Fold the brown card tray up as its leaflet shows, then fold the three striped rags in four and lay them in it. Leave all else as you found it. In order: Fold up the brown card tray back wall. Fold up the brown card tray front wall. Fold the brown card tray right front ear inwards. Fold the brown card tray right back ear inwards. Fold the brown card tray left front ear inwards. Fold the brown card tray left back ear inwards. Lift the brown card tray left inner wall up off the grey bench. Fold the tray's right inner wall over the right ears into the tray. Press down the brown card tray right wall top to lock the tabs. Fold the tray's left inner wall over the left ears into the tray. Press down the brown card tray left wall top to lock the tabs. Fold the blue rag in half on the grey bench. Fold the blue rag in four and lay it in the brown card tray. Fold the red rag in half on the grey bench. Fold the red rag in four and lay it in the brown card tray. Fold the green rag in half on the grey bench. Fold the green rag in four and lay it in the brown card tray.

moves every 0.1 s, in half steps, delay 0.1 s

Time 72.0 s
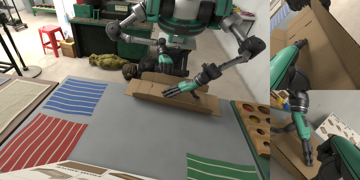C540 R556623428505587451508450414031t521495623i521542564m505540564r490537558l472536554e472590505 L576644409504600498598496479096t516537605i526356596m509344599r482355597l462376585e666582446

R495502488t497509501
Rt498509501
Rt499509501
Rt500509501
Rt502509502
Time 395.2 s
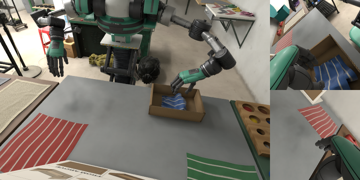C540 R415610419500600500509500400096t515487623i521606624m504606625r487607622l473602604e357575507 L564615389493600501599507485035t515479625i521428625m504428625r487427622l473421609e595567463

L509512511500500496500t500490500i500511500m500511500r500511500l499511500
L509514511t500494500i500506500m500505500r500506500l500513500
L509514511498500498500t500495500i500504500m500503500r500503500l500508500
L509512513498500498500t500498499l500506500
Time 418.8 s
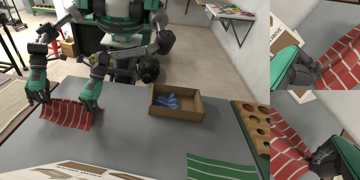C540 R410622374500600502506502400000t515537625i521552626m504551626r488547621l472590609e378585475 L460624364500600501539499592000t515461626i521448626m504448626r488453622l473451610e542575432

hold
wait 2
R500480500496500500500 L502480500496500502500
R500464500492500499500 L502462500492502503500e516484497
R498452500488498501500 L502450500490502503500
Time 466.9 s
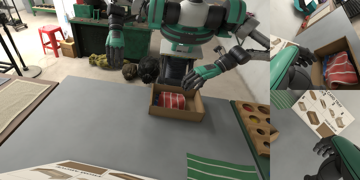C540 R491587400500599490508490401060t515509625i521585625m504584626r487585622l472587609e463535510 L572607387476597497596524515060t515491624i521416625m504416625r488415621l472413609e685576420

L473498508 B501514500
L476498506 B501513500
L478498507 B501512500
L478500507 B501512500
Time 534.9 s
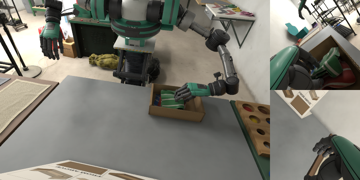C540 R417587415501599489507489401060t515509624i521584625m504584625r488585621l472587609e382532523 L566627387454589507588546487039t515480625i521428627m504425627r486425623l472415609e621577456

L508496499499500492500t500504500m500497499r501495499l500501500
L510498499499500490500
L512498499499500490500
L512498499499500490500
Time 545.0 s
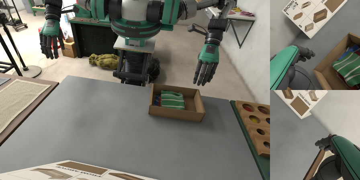C540 R418584416501599489507489401096t515488623i522605624m504606626r488606622l472604603e383531524 L578592391498600495539506592096t515511623i521395624m504394626r487393622l472395602e629530489

R500490504 L498468504
R500490504 L496468504498500502500
R500490504l501499501 L496468504
R500490504 L496470504498502500500
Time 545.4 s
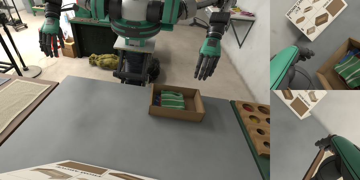C540 R418582417501599489508489401096t515488623i521605624m504606626r488606622l472604602e384530525 L577586392497600493539508592096t515512623i521394624m504393626r487393622l472397603e629529491

R500490504l501500500 L496470504496502500500l500499499
R502490502l500501500 L496470504
R502490502 L498468506498500502500
R500490502 L498470504498502502500
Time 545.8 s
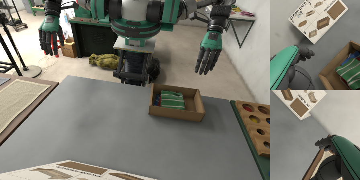C540 R418580417501599489508489401096t515488623i521605624m504606626r488606622l472604602e384529526 L576580392496600491540509591096t515512623i521394624m504393626r487393622l473399604e629529493

R500494502 L498480502
hold
hold
hold
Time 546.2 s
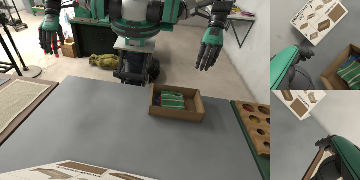C540 R418580417501599489508489401096t515488623i521605624m504606626r488606622l472604602e384529526 L576577393496599490540511591096t515512623i521394624m504393626r487393622l473399604e629529493

hold
hold
hold
hold
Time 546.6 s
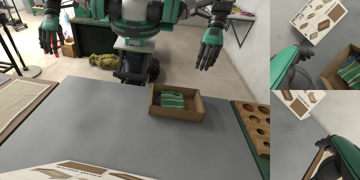C540 R418580417501599489508489401096t515488623i521605624m504606626r488606622l472604602e384529526 L576577393496599490540510591096t515512623i521394624m504393626r487393622l473399604e629529493

hold
hold
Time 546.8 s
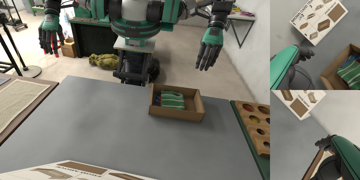C540 R418580417501599489508489401096t515488623i521605624m504606626r488606622l472604602e384529526 L576577393496599490540510591096t515512623i521394624m504393626r487393622l473399604e629529493

hold
hold
hold
hold
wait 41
done
